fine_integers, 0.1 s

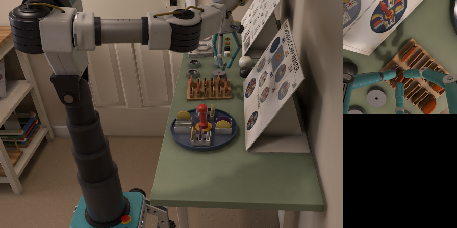R 516 210 966, 0 -1 -100, -97 -23 0, 16, tips 0 -14 200, 12 7 199, -12 7 200. Base. Camera 498 -1119 1680, -12 81 -57, 99 9 -9
51645,21035,96567,24610,-19466,73,1559,0,-1412,19967,1237,677,19931,-1245,716,19965,0,0,0

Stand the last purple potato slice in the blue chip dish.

51832,23734,94753,22836,-21635,65,1538,0,-1363,19951,1252,673,19927,-1258,714,19960,-5,-6,1
